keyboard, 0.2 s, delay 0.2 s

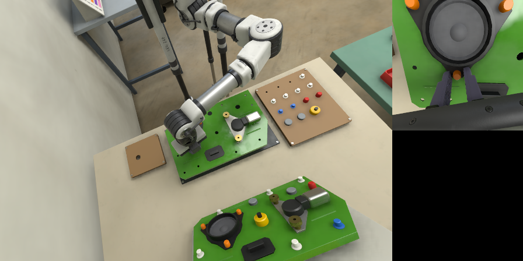R -139 655 214, -1 100 0, 82 1 58, 23. Base. Camera 705, -18 90 40, 98 20 0

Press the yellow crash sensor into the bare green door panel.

> d1 r13 s1 z24
